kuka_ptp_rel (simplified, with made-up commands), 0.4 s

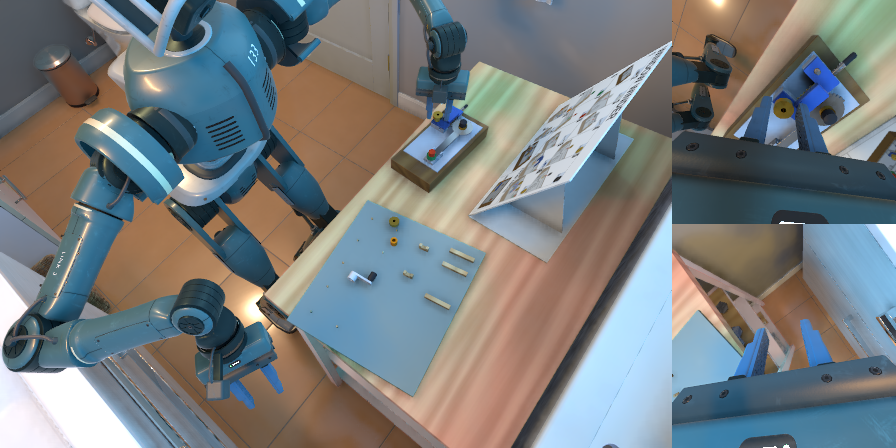R joints 33 72 -24 125 -122 95 67, 434 -380 160, 41 -19 -89, -49 -87 -4, 41. L joints 89 81 -98 119 -94 83 149, 361 361 85, -1 0 -100, 94 34 -1, 31. Torso joints 364. Base. Camera 676 -365 894, -37 36 -86, 82 57 -12

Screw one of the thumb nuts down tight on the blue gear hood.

L: PTP_REL {A1 -0.80, A2 0.16, A3 0.82, A4 0.40, A5 -0.52, A6 -0.07, A7 12.79}
